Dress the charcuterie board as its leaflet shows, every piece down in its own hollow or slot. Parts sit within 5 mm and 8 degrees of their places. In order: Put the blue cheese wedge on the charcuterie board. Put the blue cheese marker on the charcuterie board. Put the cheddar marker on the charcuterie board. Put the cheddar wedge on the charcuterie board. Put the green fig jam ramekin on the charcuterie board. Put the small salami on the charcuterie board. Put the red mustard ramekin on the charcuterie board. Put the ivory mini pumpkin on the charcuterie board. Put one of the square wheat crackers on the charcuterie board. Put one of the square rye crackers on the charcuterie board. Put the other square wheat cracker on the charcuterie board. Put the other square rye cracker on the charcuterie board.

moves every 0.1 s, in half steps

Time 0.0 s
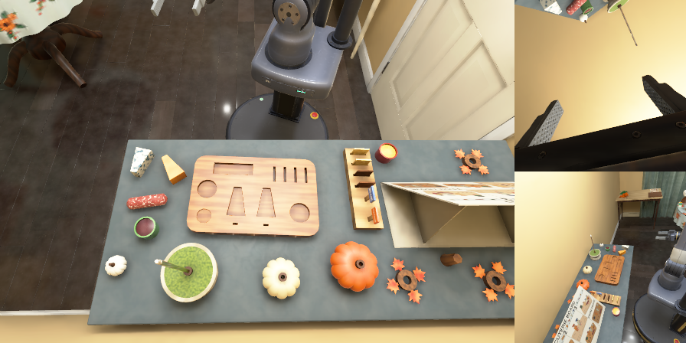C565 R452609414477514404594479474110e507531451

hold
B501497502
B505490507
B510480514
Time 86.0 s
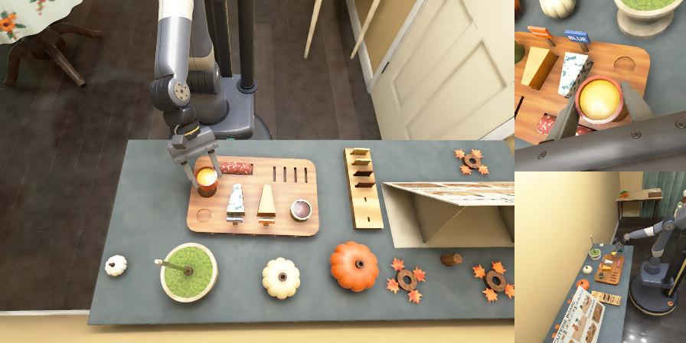C565 R471660319529576441410501457055e458578428

R480538494
R492528498
R497514499
hold
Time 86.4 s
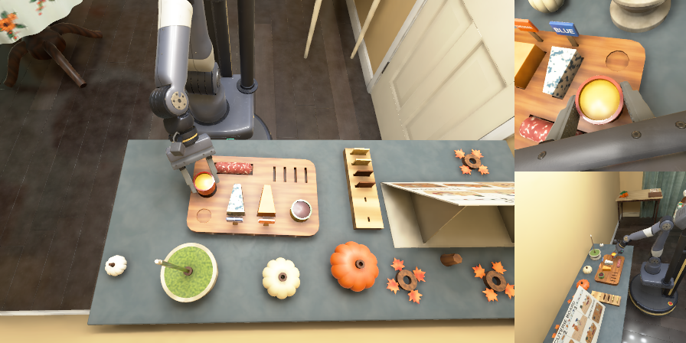C565 R469665318528575441409501458055e458578424

hold
hold
hold
R500498500
R502498499
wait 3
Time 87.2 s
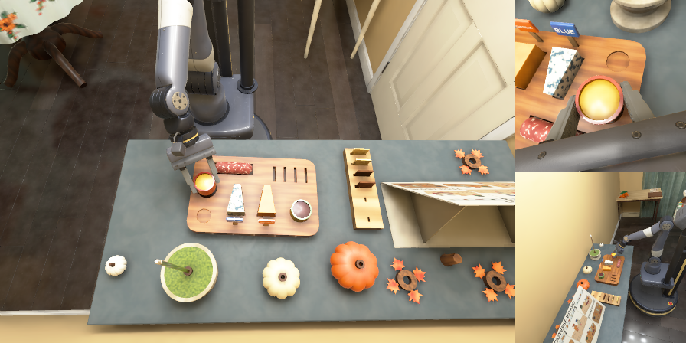C565 R469665318528575441409500458055e458578424

R499506503
R498512504
R498514501
R498514501
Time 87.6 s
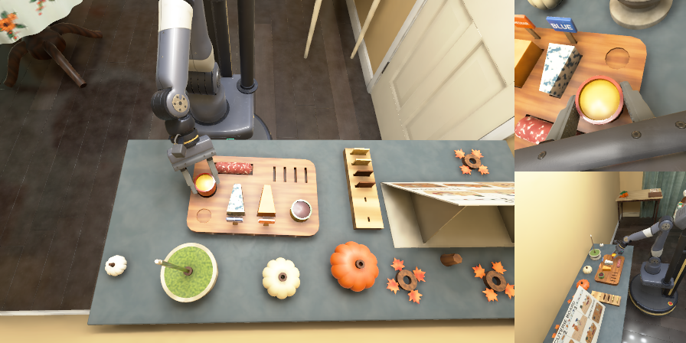C565 R469668318528575441409501458055e458578423

R498516501
R498516501
R500516500
R500516500
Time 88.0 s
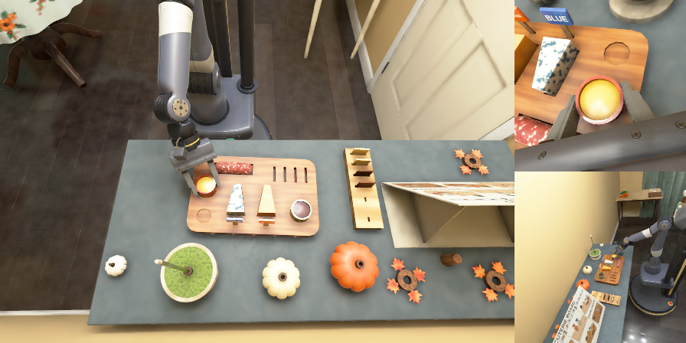C565 R469671318528575441409501458055e458578421

R500512500
R498504501
hold
hold
R498502501501500502513
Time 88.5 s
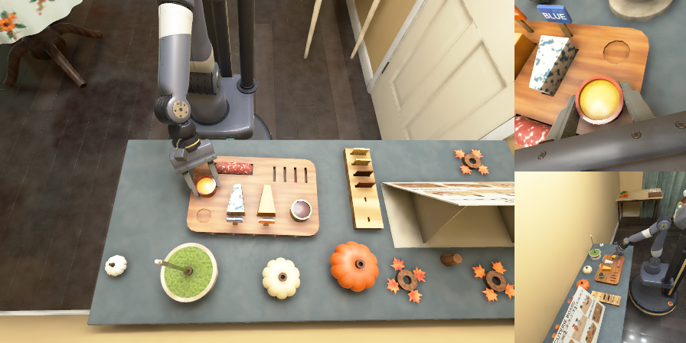C565 R469672318528575440409501458055e458578420

hold
hold
hold
hold
hold
